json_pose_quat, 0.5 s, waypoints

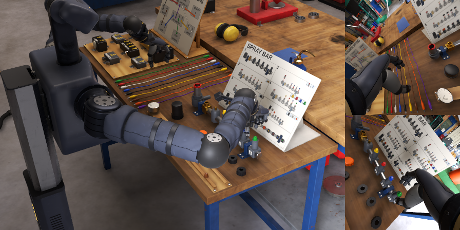R 606 -203 992, 3 2 -100, 83 56 3, 43, tips 15 18 124, 24 76 125, 7 76 125, -10 40 66, -22 39 59. L 496 327 1062, 0 0 -100, -98 -18 0, 60, tips 15 -9 124, 24 -84 125, 6 -85 126, -10 -40 66, -21 -39 60. Base. Camera -232 -1348 1985, 35 76 -55, 89 -45 -5
{"right": {"position": [0.606, -0.203, 0.992], "rotation": [0.008, 0.467, 0.884, 0.014], "gripper": 0.043, "thumb": [0.015, 0.018, 0.124], "index": [0.024, 0.076, 0.125], "middle": [0.007, 0.076, 0.125], "ring": [-0.010, 0.040, 0.066], "little": [-0.022, 0.039, 0.059]}, "left": {"position": [0.496, 0.327, 1.062], "rotation": [0.001, -0.769, 0.639, -0.001], "gripper": 0.060, "thumb": [0.015, -0.009, 0.124], "index": [0.024, -0.084, 0.125], "middle": [0.006, -0.085, 0.126], "ring": [-0.010, -0.040, 0.066], "little": [-0.021, -0.039, 0.060]}, "base": [0.000, 0.000, 0.000]}

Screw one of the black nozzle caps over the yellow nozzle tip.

{"right": {"position": [0.520, -0.088, 0.937], "rotation": [-0.001, 0.396, 0.918, 0.002], "gripper": 0.044, "thumb": [0.015, 0.017, 0.124], "middle": [0.007, 0.077, 0.125], "ring": [-0.010, 0.040, 0.065]}, "left": {"middle": [0.006, -0.085, 0.125], "little": [-0.022, -0.039, 0.059]}}
